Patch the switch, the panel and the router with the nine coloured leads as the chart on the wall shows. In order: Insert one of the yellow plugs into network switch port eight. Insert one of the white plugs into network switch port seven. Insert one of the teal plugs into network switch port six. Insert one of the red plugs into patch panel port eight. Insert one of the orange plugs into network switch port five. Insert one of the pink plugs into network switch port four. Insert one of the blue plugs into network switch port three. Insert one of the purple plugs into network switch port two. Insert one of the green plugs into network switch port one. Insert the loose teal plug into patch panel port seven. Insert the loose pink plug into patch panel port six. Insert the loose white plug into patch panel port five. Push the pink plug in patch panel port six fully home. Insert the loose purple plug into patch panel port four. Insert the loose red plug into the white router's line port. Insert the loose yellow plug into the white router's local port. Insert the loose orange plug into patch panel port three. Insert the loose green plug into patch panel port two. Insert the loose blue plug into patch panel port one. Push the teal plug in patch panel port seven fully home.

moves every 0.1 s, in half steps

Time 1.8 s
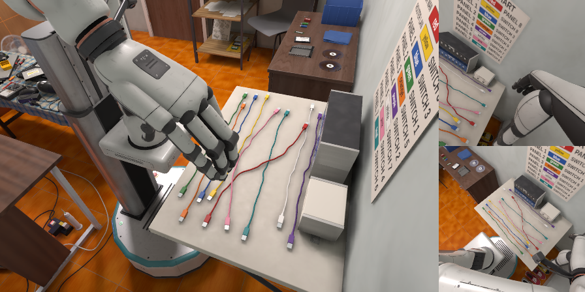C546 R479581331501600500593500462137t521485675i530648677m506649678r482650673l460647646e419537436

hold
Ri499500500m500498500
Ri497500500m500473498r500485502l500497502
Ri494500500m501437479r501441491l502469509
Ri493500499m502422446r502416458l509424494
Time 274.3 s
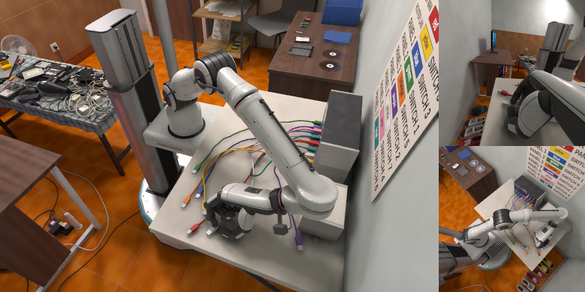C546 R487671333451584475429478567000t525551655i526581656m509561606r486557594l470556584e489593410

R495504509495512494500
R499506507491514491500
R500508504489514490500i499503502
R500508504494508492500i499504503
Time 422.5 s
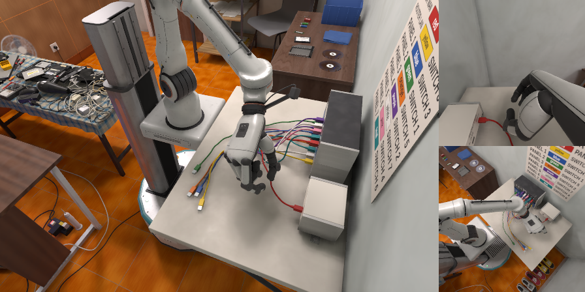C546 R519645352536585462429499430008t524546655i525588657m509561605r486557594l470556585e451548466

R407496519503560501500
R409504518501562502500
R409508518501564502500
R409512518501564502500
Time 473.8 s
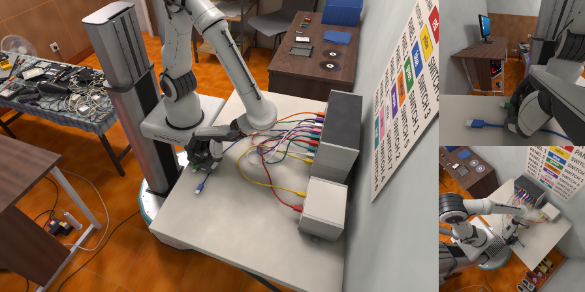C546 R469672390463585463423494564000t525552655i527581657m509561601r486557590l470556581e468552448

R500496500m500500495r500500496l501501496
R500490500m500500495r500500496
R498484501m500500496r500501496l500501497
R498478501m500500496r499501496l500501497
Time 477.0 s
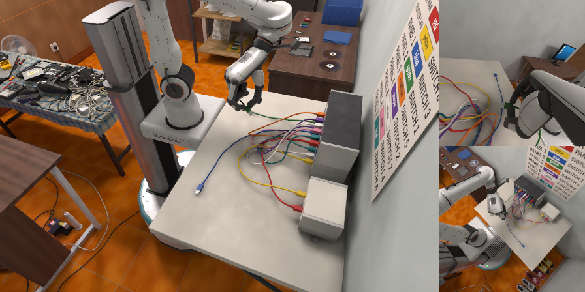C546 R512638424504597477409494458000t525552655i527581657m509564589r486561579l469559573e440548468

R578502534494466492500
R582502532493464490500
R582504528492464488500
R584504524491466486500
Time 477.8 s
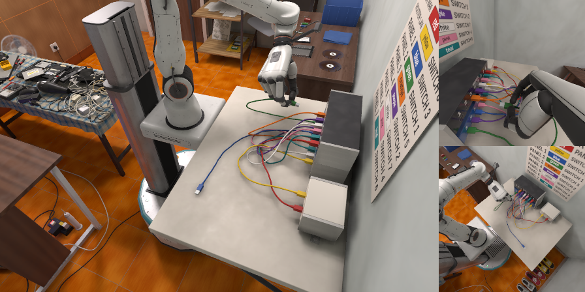C546 R554641432532590471440496420000t525552655i527581657m509564589r486561579l469559573e453548468

R582510477493486486500
R567508477498492490500
R552506480499494494500
R536504483
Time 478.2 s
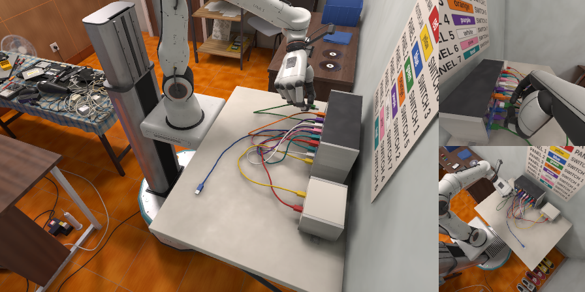C546 R568643428539587471444497417000t525552655i527581657m509564589r486561579l469559573e463549468

R521502488
hold
hold
hold
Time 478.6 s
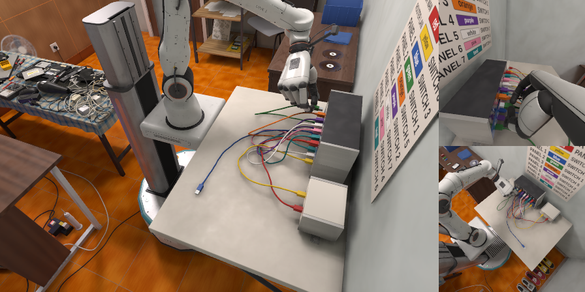C546 R570643427539587471444497417000t525552655i527581657m509564589r486561579l469559573e465549468

R499498498499500498500
hold
R503500496501502502500
R505500496500504504500
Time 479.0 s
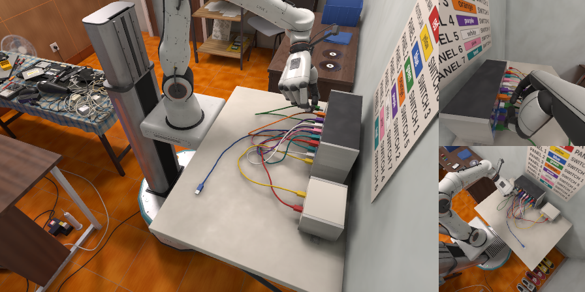C546 R570643426539587470444497417000t525552655i527581657m509564589r486561579l469559573e466549468

R505498496
R503498496
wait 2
R499498498
hold
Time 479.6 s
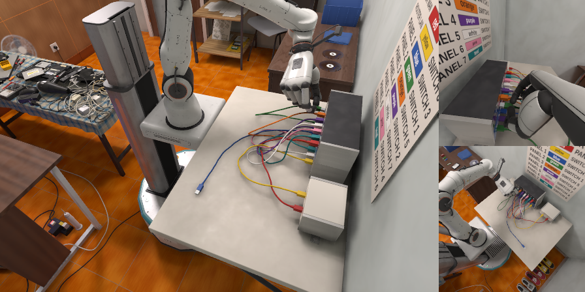C546 R571643426538588470443496418000t525552655i527581657m509564589r486561579l469559573e468550468

hold
R497498499
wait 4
R502500499502500499500
R504500498
hold
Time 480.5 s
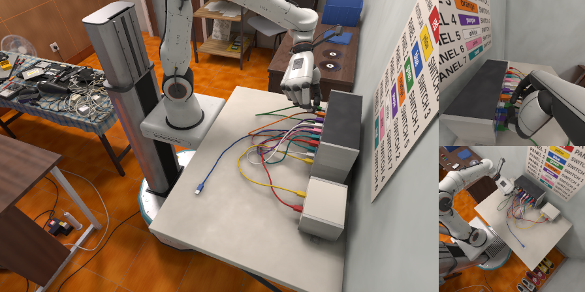C546 R572643426538588470443497418000t525552655i527581657m509564589r486561579l469559573e468550468

R501498497
R504498498
R504498498
R503498496
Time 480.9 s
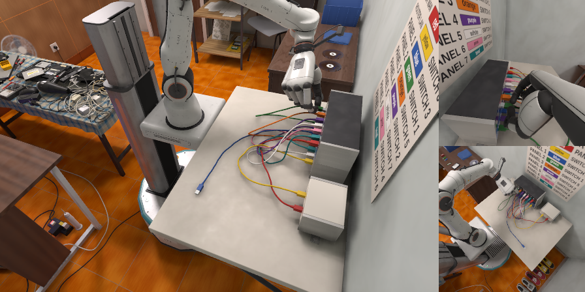C546 R572643426538588470443497418000t525552655i527581657m509564589r486561579l469559573e469550468

R503498496
R505500497
R507500497
R506500495499500498500
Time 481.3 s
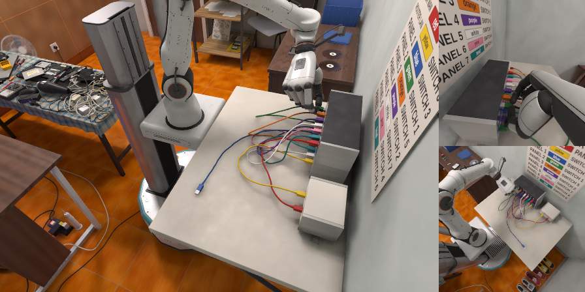C546 R573643425538588470443497418000t524552655i527581657m509564589r486561579l469559573e470550468

R505500496
R499500498500500500500
hold
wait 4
Rt502512495i501488494
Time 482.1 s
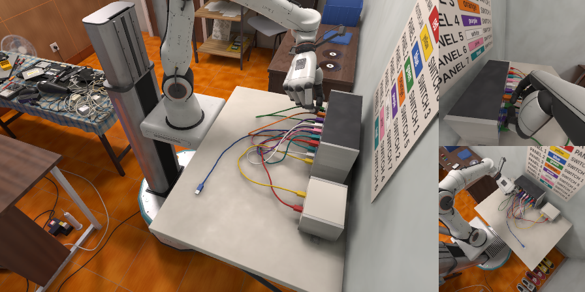C546 R574643425538587470443497418000t524552655i527581657m509564589r486561579l469559573e470550468

Rt501505498i500495498
Rt500499500i501500500
Ri501501500
Rt500498500i500502500
R499498498500498500500t500498500i500503500
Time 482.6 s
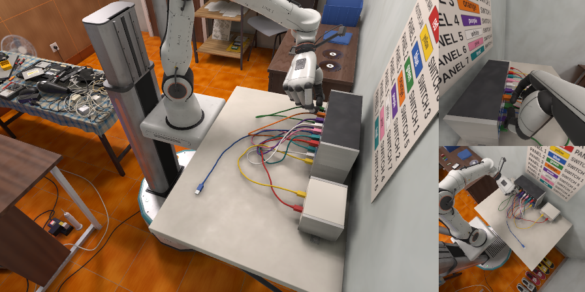C546 R574643425538587470443497418002t524550655i527582657m509564589r486561579l469559573e470550468

Rt500497500i500504500
hold
R499500498t500499500
Ri499503501
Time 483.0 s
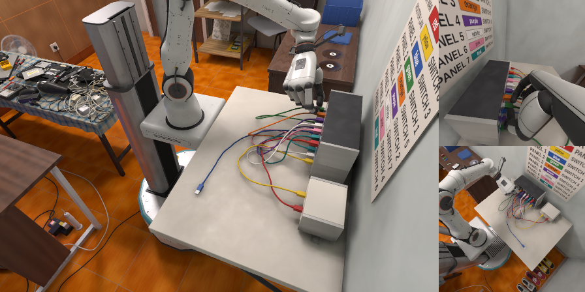C546 R574643425538587470443496418006t524547655i527584656m509564589r486561579l469559573e470550468

hold
R493502499
R485504501
R481504502i500503502
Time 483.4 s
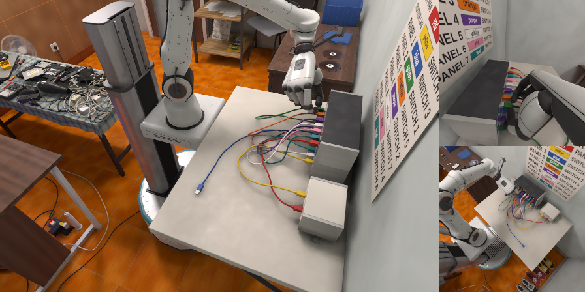C546 R572644425538587470443496418006t524547655i526586657m509564589r486561579l469559573e469550468

R481504502i500502501
R487502501m500499505r500499502l501498503
R494500501i499501500m500499507r500500504l501497504
R497500499m500499508r500498505l501497505
